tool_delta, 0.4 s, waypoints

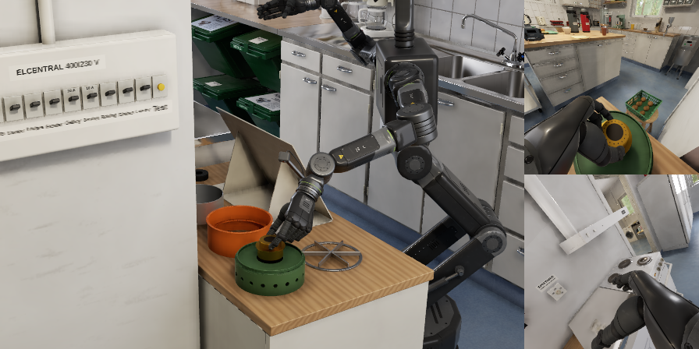R 40 518 2913, -62 33 -71, -77 -5 64, 96, tips 15 -12 123, 21 106 124, 4 106 125, -13 107 122, -28 104 102. L 29 872 1763, -62 78 -6, -9 0 100, 32, tips 14 -13 124, 15 -76 125, 6 -45 63, -10 -43 56, -22 -42 51. Base. Camera 1782, 0 37 93, 100 -1 0

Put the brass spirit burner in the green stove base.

R500500500500500500500 L494500509500501500485t501484498i502515498m500500500r500500500l501501501 B500500500
